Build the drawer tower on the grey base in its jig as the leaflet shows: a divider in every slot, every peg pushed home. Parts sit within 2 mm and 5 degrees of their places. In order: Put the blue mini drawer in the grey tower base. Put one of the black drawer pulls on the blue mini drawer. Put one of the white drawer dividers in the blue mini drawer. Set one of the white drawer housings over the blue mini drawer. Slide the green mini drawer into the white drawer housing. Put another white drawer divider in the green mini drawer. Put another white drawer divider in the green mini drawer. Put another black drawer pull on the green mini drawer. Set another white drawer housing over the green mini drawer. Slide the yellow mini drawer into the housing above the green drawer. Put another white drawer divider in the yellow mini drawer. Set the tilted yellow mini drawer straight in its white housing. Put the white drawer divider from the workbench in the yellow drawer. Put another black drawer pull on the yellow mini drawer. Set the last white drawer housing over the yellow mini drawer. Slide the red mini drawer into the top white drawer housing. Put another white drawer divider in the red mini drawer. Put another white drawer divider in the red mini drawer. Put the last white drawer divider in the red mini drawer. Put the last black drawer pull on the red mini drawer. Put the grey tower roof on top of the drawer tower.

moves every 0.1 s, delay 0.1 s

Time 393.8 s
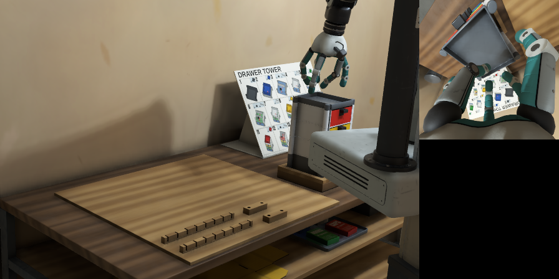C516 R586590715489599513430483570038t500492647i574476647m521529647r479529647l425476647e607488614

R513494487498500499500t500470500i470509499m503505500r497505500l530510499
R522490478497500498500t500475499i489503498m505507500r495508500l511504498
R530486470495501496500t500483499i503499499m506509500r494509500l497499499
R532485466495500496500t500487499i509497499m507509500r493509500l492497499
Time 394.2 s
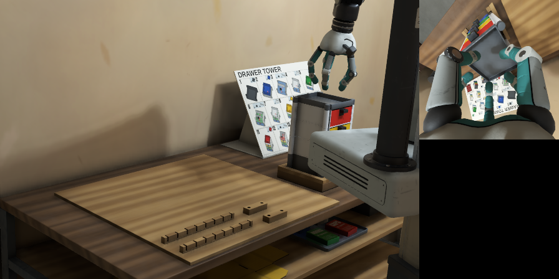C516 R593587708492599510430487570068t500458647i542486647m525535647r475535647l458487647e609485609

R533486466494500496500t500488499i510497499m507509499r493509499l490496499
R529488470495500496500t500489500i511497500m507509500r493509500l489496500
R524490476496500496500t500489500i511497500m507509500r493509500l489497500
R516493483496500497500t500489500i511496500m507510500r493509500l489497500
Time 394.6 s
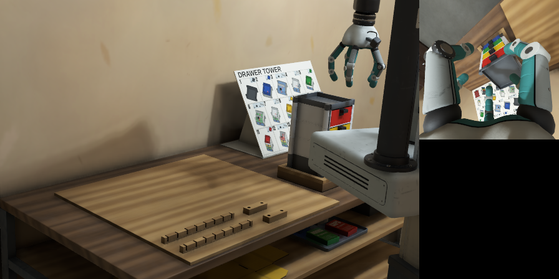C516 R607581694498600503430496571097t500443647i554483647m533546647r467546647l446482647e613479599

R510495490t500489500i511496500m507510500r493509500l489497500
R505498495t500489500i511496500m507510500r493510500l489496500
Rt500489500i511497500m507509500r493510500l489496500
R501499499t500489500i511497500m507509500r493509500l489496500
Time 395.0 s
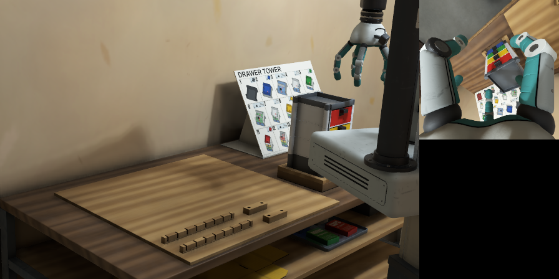C516 R610580690500600500430500571126t500428647i567478647m542558647r458557647l433478647e614478596

Rt500488500i511497500m506509500r494509500l489497500
Rt500488499i510496499m506509499r494509499l489497499
Rt500491499i509497499m506508499r494508499l491497499
Rt500496500m504505500r496505500
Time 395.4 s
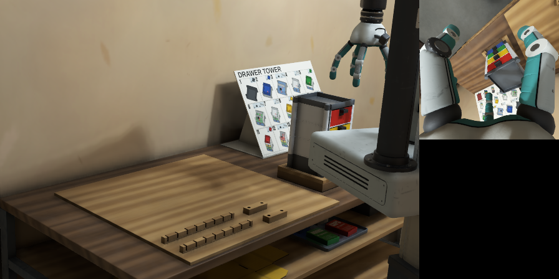C516 R610580690500600500430500571156t500413646i581474647m550569647r450569647l419474647e614478596

Ri503499500
hold
hold
hold
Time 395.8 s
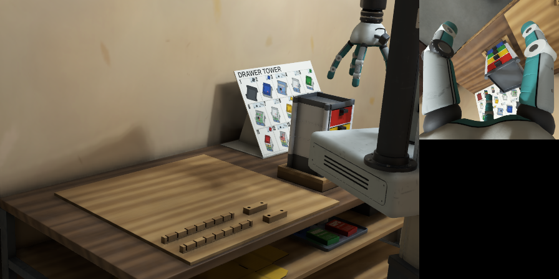C516 R610580690500600500430500571158t500410646i586472646m553573647r447573647l415472646e614478596

hold
hold
hold
hold
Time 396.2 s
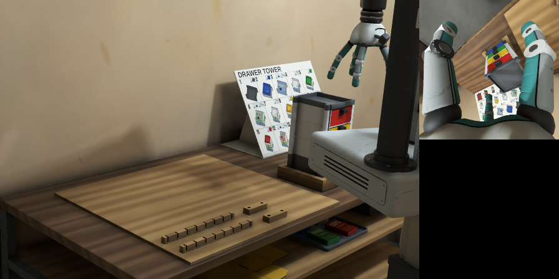C516 R610580690500600500430500571158t500410647i586472647m553573647r447573647l415472646e614478596

done
